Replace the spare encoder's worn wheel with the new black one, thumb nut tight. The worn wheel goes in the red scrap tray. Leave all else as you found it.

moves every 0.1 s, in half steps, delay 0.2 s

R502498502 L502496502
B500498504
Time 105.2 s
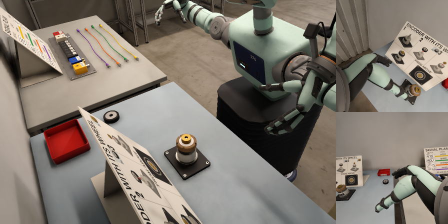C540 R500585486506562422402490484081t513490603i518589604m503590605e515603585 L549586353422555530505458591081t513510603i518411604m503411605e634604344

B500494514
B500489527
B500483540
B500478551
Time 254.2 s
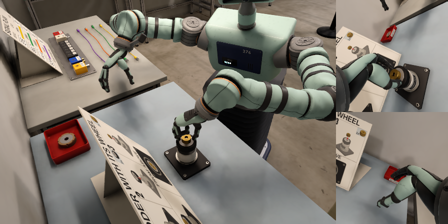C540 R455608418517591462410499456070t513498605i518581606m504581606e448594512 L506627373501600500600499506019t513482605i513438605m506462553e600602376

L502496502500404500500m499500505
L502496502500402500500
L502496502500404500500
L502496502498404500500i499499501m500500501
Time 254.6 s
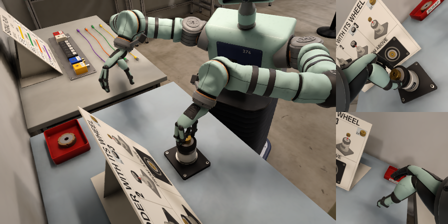C540 R455608418517591463410499456070t513498605i518581606m504581606e448594512 L506628373500600501570500571021t513484605i513438605m506463559e597591379

L502496502498404498500
L502496502500404498500
L502496502500410498500m500500501
L502494504498444500500
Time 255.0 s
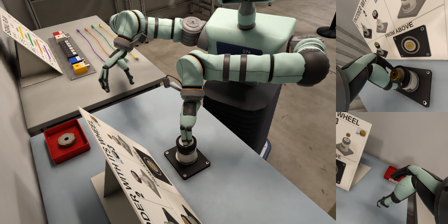C540 R455608418517591463410499456070t513498605i518581606m504581606e448594512 L506628373500600500504500600022t513484605i513436606m505463562e583580388

Li500501499
L506496500500498500500
hold
hold
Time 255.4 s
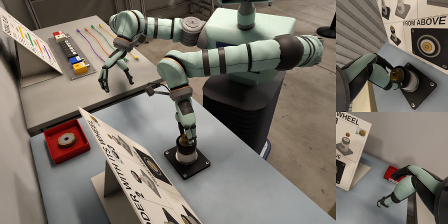C540 R455609418517591462410499456070t513498605i518581606m504581606e448594512 L506627373500600499462500592022t513484605i513437605m505463562e573576397

hold
Lt500495500i500504500
hold
Lt500495500
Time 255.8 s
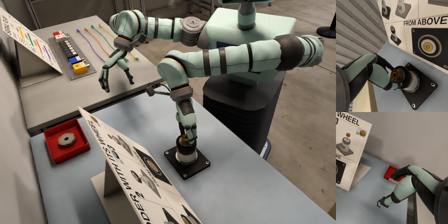C540 R455608418517591462410499456070t513498605i518581606m504581606e448594512 L506627373500600500462500592021t513484605i513437605m505463563e573576397

Lt500496500i500504500
Lt500501500
Lt500499499i500499500
Lt500494499i501503500m500500499
Lt500489498i501508498m500500497
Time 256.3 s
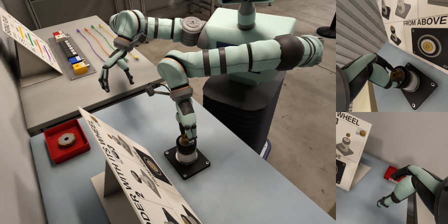C540 R455608418517591462410499456070t513498605i518581606m504581606e448594512 L506627373500600500462500592015t513480604i513441605m505463563e573576397

Lt500487497i501511497
Lt501488497m500500497
L504498502500522500500t501488497i501511497m500500497
L504498502500562500500
L504498500500588500500m500500497e567544435
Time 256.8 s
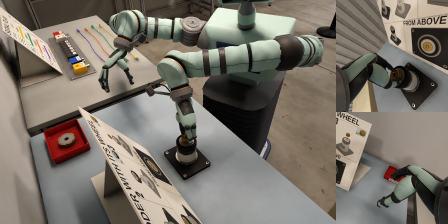C540 R455609418517591462410499456070t513498605i518581606m504581606e448594512 L506627373500600500464500593013t513478604i513442605m505463559e573576397

L504498500502596500500
L502498500502596500500
L502498502500596502500t499489497m500500498
L502498502500598502500
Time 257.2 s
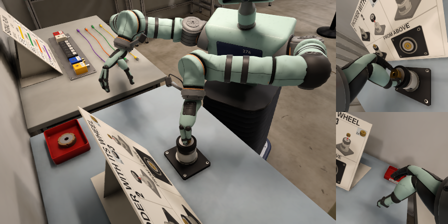C540 R455608418517591462410499456070t513498605i518581606m504581606e448594512 L506627373501600500529500596012t514478604i512442605m505463556e586583385

L504498502500598500500
L504498502502596500500m500499498
L502498500502596502500
L502498502502598502500
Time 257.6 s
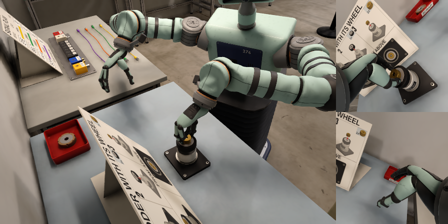C540 R455609418517591463410499456070t513498605i518581606m504581606e448594512 L507627373501600499586500551012t513477604i512442605m505463554e599595377

L502498502502596500500
L502498502500596500500
L502496502500598502500
L502498502500598500500
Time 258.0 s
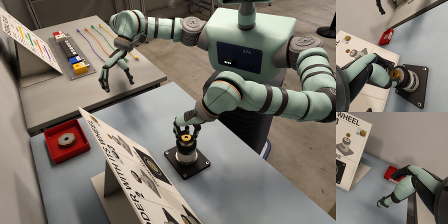C540 R455608418517591463410499456070t513498605i518581606m504581606e448594512 L507627373501600500598499480013t513477604i512442605m505462553e599605376

L502498502500596500500
L502496504500574500500
L502498504498536500500
L504498504
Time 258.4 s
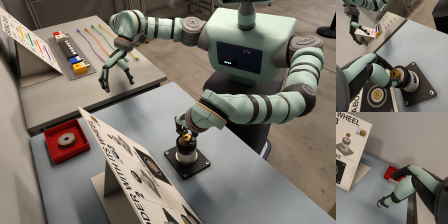C540 R455608418517591463410499456070t513498605i518581606m504581606e448594512 L506627373500600501560501420013t513478604i512442605m505462553e583605383

hold
hold
L504496504498496500500t500494499i501506499
L504496502500488500500t501500500i500500501
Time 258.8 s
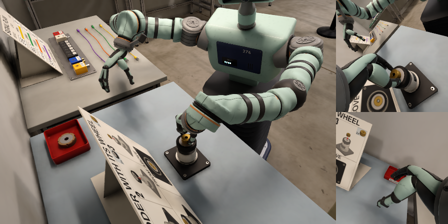C540 R455608418517591463410499456070t513498605i518581606m504581606e448594512 L506628373500600501552501415013t513478604i512443605m505462553e577603386

L504496502500456498500t500501500i500499500
L504498502500420498500t500501500i500498500e572534461
L506498502500406502500t500501500i500498500
L506496500500404502500t501502500i500497500
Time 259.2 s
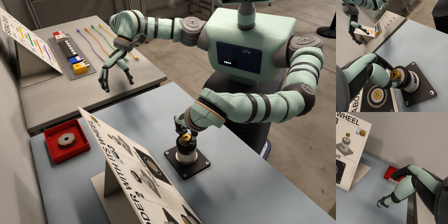C540 R455609418517591462410499456070t513498605i518581606m504581606e448594512 L506627373501600500572499430016t512480604i512441605m505462553e582604383

L504496502500404502500
L502496502500404502500t500502500
L502498502500404502500t500502500m500501502
L502496502500406502500t500502500m500500505
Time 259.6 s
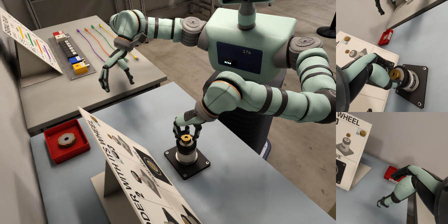C540 R455608418517591462410499456070t513498605i518581606m504581606e448594512 L507627373501600500600499497019t513482604i512438605m505462553e598606376

L502496502500406500500i500499500m500500505
L500496502500404500500m500500505
L500496502500404500500t500501500m500501504
L502496502500404500500m500501503
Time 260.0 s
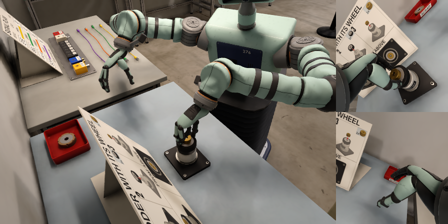C540 R455608418517591463410499456070t513498605i518581606m504581606e448594512 L507628373500600500577499564021t513484604i513438605m505463557e599596377

L502496502500404500500m500500502
L502496502498402500500
L502496502498402498500m500500501
L502496504500412498500
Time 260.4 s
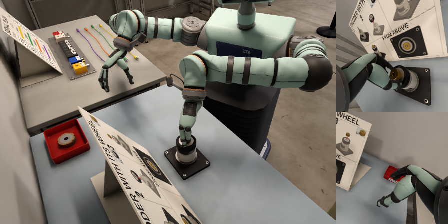C540 R455608418517591463410499456070t513498605i518581606m504581606e448594512 L506628373499600501513499599021t513484604i513437605m505463561e587584384

L502496504500446500500m500500501
L504494502500480500500
hold
L504496502
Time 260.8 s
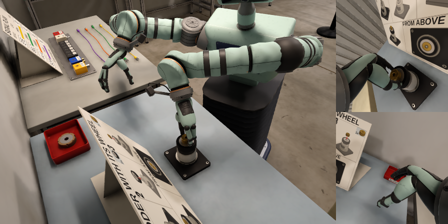C540 R455609418517591462410499456070t513498605i518581606m504581606e448594512 L506627373500600500462500592021t513484604i513437605m505464562e573577396

Lt500497500i500502500
Lt500495500i500504500
L502498502i500504500
Lt500496500i500504500
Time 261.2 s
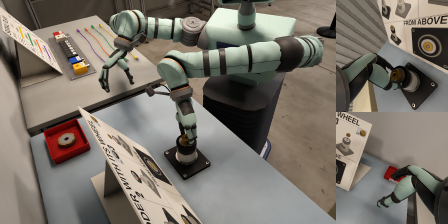C540 R455608418517591462410499456070t513498605i518581606m504581606e448594512 L506627373500600500461500592020t513483604i513438605m505463562e573577397

Lt500497500i500504500
Lt500497499
Lt500491498i501509498m500500498
Lt501486496i502514496m500500497
L504498502500508500500
L504498502500546500500t501486496i502515496m500500497
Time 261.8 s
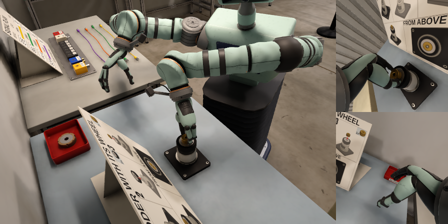C540 R455608418517591462410499456070t513498605i518581606m504581606e448594512 L506627373500600500461500592013t513478604i513442605m505463561e573577397

L504498500500584500500
L504498500500600502500m500500497e577556431
L504498500502604502500
L504498502502604500500
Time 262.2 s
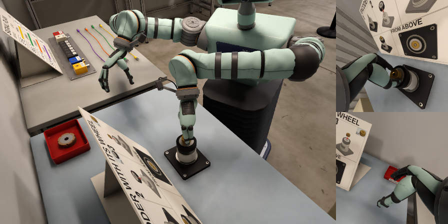C540 R455608418517591462410499456070t513498605i518581606m504581606e448594512 L506628373500600500504500600012t513477604i513442605m505463558e580580390

L502498502500604500500m500500498
L502498502500604502500
L504498502502604502500
L502498502502604500500m500499498
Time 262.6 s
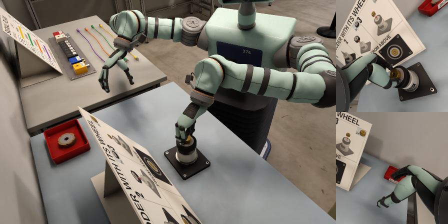C540 R455609418517591463410499456070t513498605i518581606m504581606e448594512 L506628373501600500575500567012t513477604i512442605m505463555e596593379

L502498502500604500500
L502498502502604502500
L502498502502604500500
L502498502500604500500t497487497
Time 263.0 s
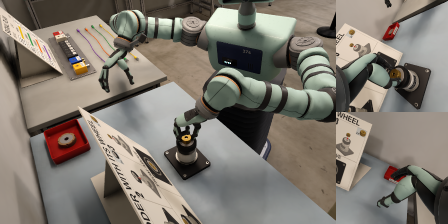C540 R455608418517591463410499456070t513498605i518581606m504581606e448594512 L506628373501600500600499493012t515477604i512442605m505462553e600604376

L502498500500598502500
L502498500500562502500t493488497
Lt490489497
hold
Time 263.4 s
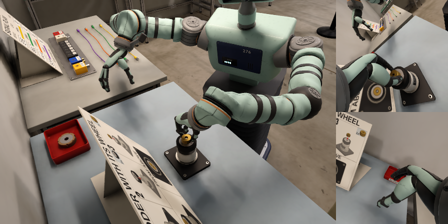C540 R455608418517591462410499456070t513498605i518581606m504581606e448594512 L507627374499600501570502429010t520476604i512444605m505462553e586606381

L502498496498500498500
Lt489489496
L500498498t488490496i502512496
Lt488491497i502511497
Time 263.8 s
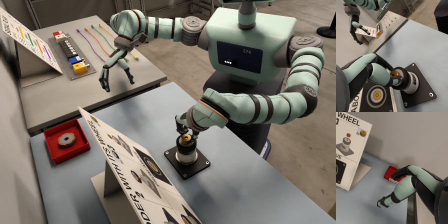C540 R455608418517591462410499456070t513498605i518581606m504581606e448594512 L507627374499600501567502426010t520475604i513444605m505462553e583606382

Le484510509
Lt488489496i502513496e479522513
L500498498498500498500t489488496e475524515
Le473524515
Lt489488496i503514496e475520517
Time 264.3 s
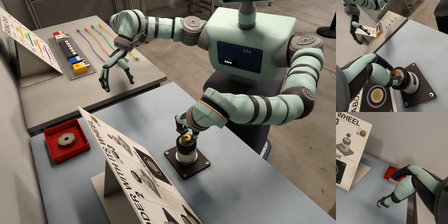C540 R455608418517591462410499456070t513498605i518581606m504581606e448594512 L507627374499600501567502426010t519476604i513444605m505462553e582608383

L500498496
hold
hold
hold
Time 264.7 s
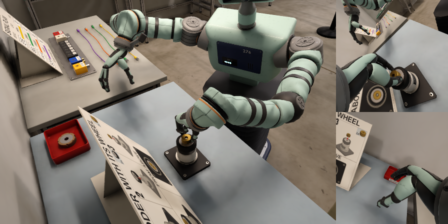C540 R455608418517591462410499456070t513498605i518581606m504581606e448594512 L507627374500600501567501426010t519476604i514444605m505462553e578613385

L500498496498496500500t492492498i500509498
L500496492500492498500t498498500i500502500
L500496492504482494500t500501500i500499500
L498496494509470488500t500501500
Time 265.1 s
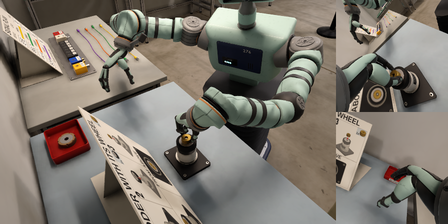C540 R455608418517591462410499456070t513498605i518581606m504581606e448594512 L507627374499600501568501427011t519477604i514443605m505462553e579613385

L500494496519452483500t500502499i500500499
L504492496529434481500i500499500
L506494496537426484500t498507500i500493500m500501502
L506494496542422488500t496508500i499492500m500500505
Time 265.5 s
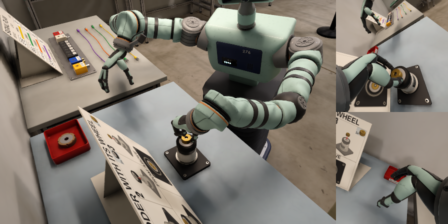C540 R455609417517591463410499456070t513498605i518581606m504581606e448594512 L506627372508599514587501450016t519480604i514441605m505462553e580612385

L508498496542420494500t495506501i499495500m500500505
L508500498542422502500m500500505e561556483
L510500498544422510500i499500500m500500505e568564489
L510500500543420516500m500501504e574566495
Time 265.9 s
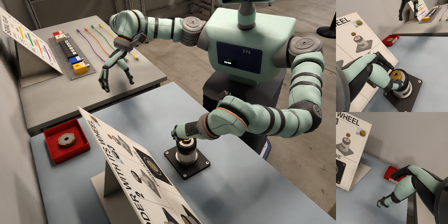C540 R455608418517591462410499456070t513498605i518581606m504581606e448594512 L506626372496589546600500508026t515487604i514434605m505463557e590618380

L510504504539422522500t499500500e572568501
L508506506535422526500m500500501e565570511
L506508506531422531500e549574522
L504508508528424537500e526584535
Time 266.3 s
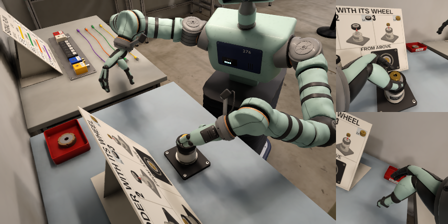C540 R455608418517591463410499456070t513498605i518581606m504581606e448594512 L506627373453568556577501564026t513487605i513434605m505464562e606632379

L502508510520428537500e496594550
L500504508513436533500
L500502506507458524500
L500500502502480510500
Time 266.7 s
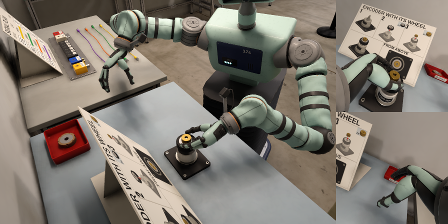C540 R455608418517591463410499456070t513498605i518581606m504581606e448594512 L506628373413542527530500595026t513487605i513434605m505463562e613650386

hold
hold
hold
L502498502
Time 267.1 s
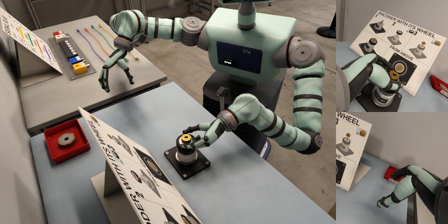C540 R455608418517591463410499456070t513498605i518581606m504581606e448594512 L505628373407534516517500599026t513487605i513434605m505463562e609659392

Lt500497500i500503500
L500498504t500494500i500505500
L500498506i500505500
L500498504t500495500i500505500
L498498502t500495500i500505500
Lt500495500i500505500
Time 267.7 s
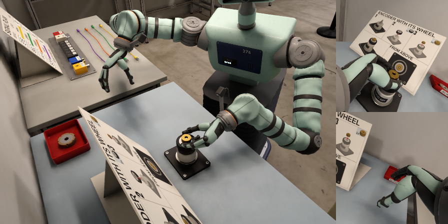C540 R455608418517591463410499456070t513498605i518581606m504581606e448594512 L505628373407535516517500599020t513483605i513438605m505463562e609659393

L500498502t500495500i500506500
Lt500495500i500506500
L498498502t499500500i500506500
Lt500489497i501510497
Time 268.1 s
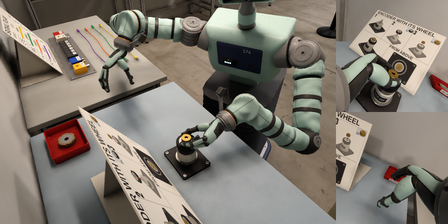C540 R455608418517591463410499456070t513498605i518581606m504581606e448594512 L505628373407535516517500599012t513478605i513444606m505463562e609659393

L500496502500502502500t503468486i506529485m500500499
L500496504500504502500t507454470i510541469m500500497
L500496502500508500500t508452464i511542464
L504496502500520500500i511541465m500500498
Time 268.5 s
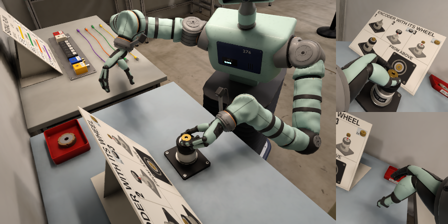C540 R455608417517591463410499456070t513498605i518581606m504581606e448594512 L504629373407534516517500598007t513475605i513449605m505463560e609659393

L506494502500532500500i510539467m500500499
L508494500500538500500t506456467i510538468
L508494500500538500500m500502500
L508492498500538500500
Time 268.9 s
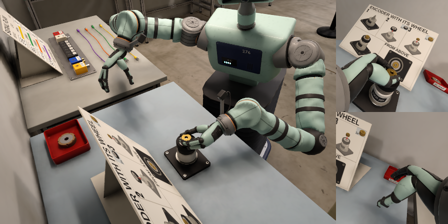C540 R455608418517591462410499456070t513498605i518581606m504581606e448594512 L504629374411535530532500595003t516471603i514452603m505460555e612655389

L508492498502538500500
L508492498502538500500t504457467m500502500
L508492496502540500500
L508492496502540500500
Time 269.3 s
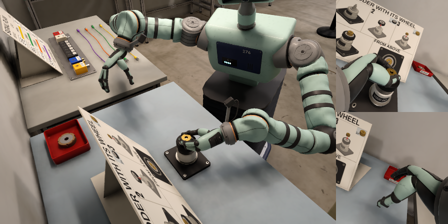C540 R455609418517591463410499456070t513498605i518581606m504581606e448594512 L504629375423535554558500581002t517471603i514453603m505460553e617647383

L508492496502538500500
L508492496502540500500
L508492496502542500500i509537470m501501501
L508492494502540500500
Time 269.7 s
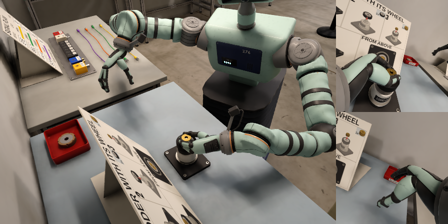C540 R455609418517591462410499456070t513498605i518581606m504581606e448594512 L504629376442534574579500562001t517471603i514454602m505461551e613643382

L508490494500540500500
L506490494500542500500
L504490494500540498500t502457467i509538468
L506490494500526498500t503457467i509538467
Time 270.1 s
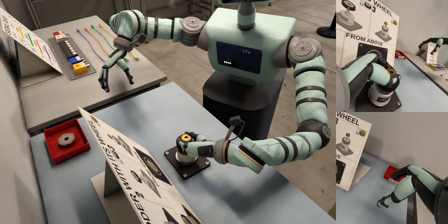C540 R455608418517591462410499456070t513498605i518581606m504581606e448594512 L505629376465534587593501537000t518470603i514453603m505462550e603639382

hold
hold
hold
Lt500474487i504524487m500500502
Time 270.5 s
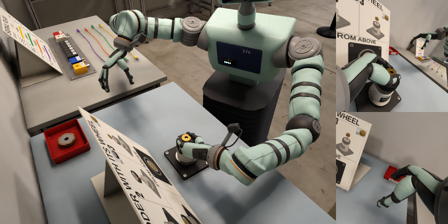C540 R455608418517591462410499456070t513498605i518581606m504581606e448594512 L506629376481534592598501520000t518470603i514453603m506462549e595634382

L506490492t499500500i500501500m500500501
L506490490t500501500i500499500
L506490490t500500499i500499500
L507492488t500499499i500500499
L507490486498502500500t500501499i500500499
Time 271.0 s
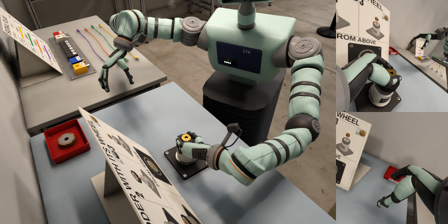C540 R455608418517591462410499456070t513498605i518581606m504581606e448594512 L506629376482534592598501519005t518474604i514450604m506462549e594633382

L509476480488500499500t498508500i500492500m500501505
L511462473478500495500t495515500i499484500m500502509
L515452479472500493500t494516501i499481500m500501507
L520448493470500495500t496509501i499490501m500500505
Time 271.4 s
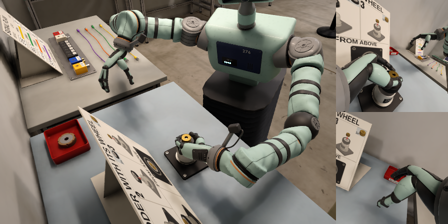C540 R455609418517591463410499456070t513498605i518581606m504581606e448594512 L506627373483538591598501518013t518479603i514443605m506463551e593629381

L524448505468500495500i500499500m500499505
L529450515468500493500t500499500i500503500
L531452523470500493500
L533454525470500495500
